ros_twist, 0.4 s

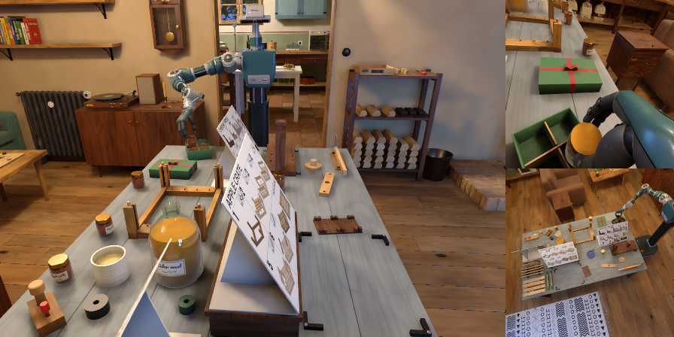R 552 -315 117, 22 33 -92, 82 -57 0, 42, tips 14 17 124, 23 74 125, 6 75 126, -10 43 56, -22 41 51. Base. Camera 2219 171 656, -91 -9 -40, -9 100 -1

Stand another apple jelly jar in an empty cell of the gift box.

twist: {linear: {x: 0.000, y: 0.000, z: -0.026}, angular: {x: 0.00, y: 0.00, z: 0.00}}
gripper: {position: 0.027}
thumb: {thumb_x: 0.000, thumb_y: 0.000, thumb_z: 0.000}
index: {index_x: 0.000, index_y: 0.000, index_z: 0.000}
middle: {middle_x: 0.000, middle_y: 0.000, middle_z: 0.000}
ring: {ring_x: 0.000, ring_y: 0.000, ring_z: 0.000}
little: {little_x: 0.000, little_y: 0.000, little_z: 0.000}
cmd_vel: {linear: {x: 0.000, y: 0.000}, angular: {z: 0.000}}
